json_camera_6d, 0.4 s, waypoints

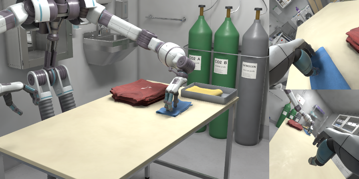R -488 75 1739, 44 76 47, 77 -59 24, 60, tips 21 18 153, 30 98 155, 6 98 155. L 213 95 2176, -1 96 28, 53 -23 81, 58, tips 21 -19 153, 30 -97 155, 6 -98 154. Base. Camera 764, 0 -96 -29
{"right": {"position": [-0.488, 0.075, 1.739], "rotation": [-0.467, -0.255, 0.847, 0.767, -0.594, 0.244], "gripper": 0.060, "thumb": [0.021, 0.018, 0.153], "index": [0.030, 0.098, 0.155], "middle": [0.006, 0.098, 0.155]}, "left": {"position": [0.213, 0.095, 2.176], "rotation": [-0.846, -0.151, 0.512, 0.534, -0.230, 0.814], "gripper": 0.058, "thumb": [0.021, -0.019, 0.153], "index": [0.030, -0.097, 0.155], "middle": [0.006, -0.098, 0.154]}, "base": [0.000, 0.000, 0.000]}

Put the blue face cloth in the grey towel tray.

{"right": {"position": [-0.488, 0.075, 1.739], "rotation": [-0.467, -0.255, 0.847, 0.767, -0.594, 0.244], "gripper": 0.060, "thumb": [0.021, 0.018, 0.153], "index": [0.030, 0.098, 0.155], "middle": [0.006, 0.098, 0.154]}, "left": {"position": [0.211, 0.106, 2.178], "rotation": [-0.846, -0.153, 0.511, 0.533, -0.217, 0.818], "gripper": 0.057, "thumb": [0.021, -0.019, 0.153], "index": [0.030, -0.097, 0.155], "middle": [0.006, -0.098, 0.154]}, "base": [0.000, 0.000, 0.000]}
